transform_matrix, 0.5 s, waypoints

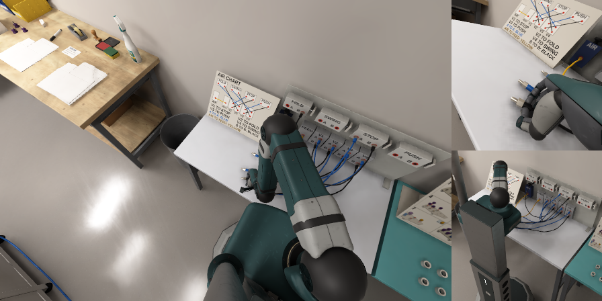R 328 266 845, -10 26 -96, 94 34 0, 1, tips 18 34 106, 19 58 106, 6 43 69. Base. Camera -6 204 1846, 38 22 -90, 50 -86 0
matrix: -0.328 0.940 -0.097 0.328 0.902 0.342 0.262 0.266 0.280 -0.002 -0.960 0.845; gripper: 0.001; thumb: 0.018 0.034 0.106; index: 0.019 0.058 0.106; middle: 0.006 0.043 0.069
base: 0.000 0.000 0.000

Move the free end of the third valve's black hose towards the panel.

matrix: -0.315 0.944 -0.096 0.338 0.906 0.330 0.267 0.267 0.283 -0.002 -0.959 0.865; gripper: 0.000; thumb: 0.018 0.040 0.103; index: 0.019 0.054 0.105; middle: 0.006 0.043 0.064
